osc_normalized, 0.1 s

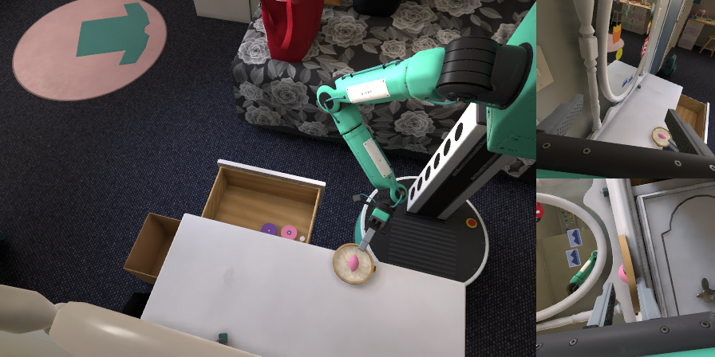R 342 -338 775, 94 -32 -11, -10 4 -99, 29. L 521 -1 1347, 41 -81 -41, -90 -43 -6, 110. Camera 717 -491 1828, -45 -16 -88, -27 96 -4

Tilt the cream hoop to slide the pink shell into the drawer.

[0.000, 0.000, 0.000, 0.000, 0.000, 0.000, 1.00, 0.000, 0.000, 0.000, 0.000, 0.000, 0.000, -1.00]
